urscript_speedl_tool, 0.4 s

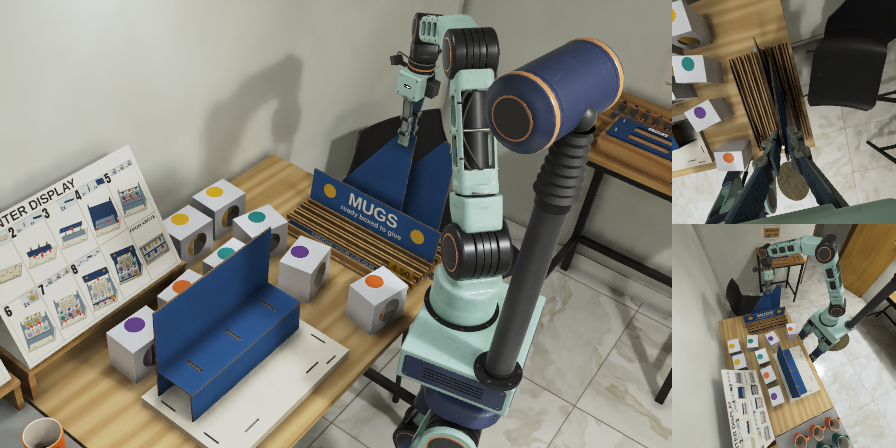R 267 1096 1661, -4 100 -4, 60 5 80, 12. Base. Camera 1388, 6 64 77, 100 -9 0

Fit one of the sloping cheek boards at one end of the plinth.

speedl(in_tool([0.000, 0.000, 0.000, 0.00, 0.00, 0.00]), a=5)
rq_move(255)
set_base([0.000, 0.000, 0.000])
